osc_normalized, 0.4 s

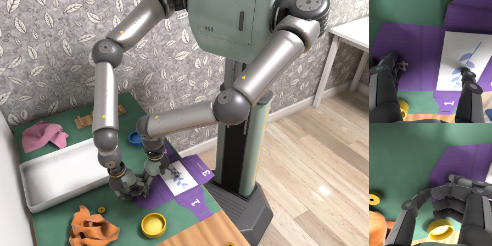R 545 -128 782, -15 7 -99, -90 41 16, 0, tips 0 0 145, 23 11 108, 0 11 108, -23 11 108. L 432 -79 778, -3 2 -100, -91 42 3, 126, tips 0 76 145, 23 -74 146, 0 -74 146, -23 -74 146. Base. Camera 982 449 1705, -62 -45 -64, -58 82 -2

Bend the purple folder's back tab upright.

[-0.002, 0.000, 0.002, 0.000, 0.000, 0.000, 1.00, 0.000, -0.008, 0.003, 0.000, 0.000, 0.000, 0.000, -0.003, 0.008, 0.000, 0.000, 0.000, -0.148, 0.050, 0.065, 0.000, 0.000, 0.000, -1.00, 0.000, 0.011, -0.002, 0.000, -0.010, 0.002, 0.000, -0.005, -0.004, 0.000, 0.000, 0.000, 0.000, 0.000, 0.000]
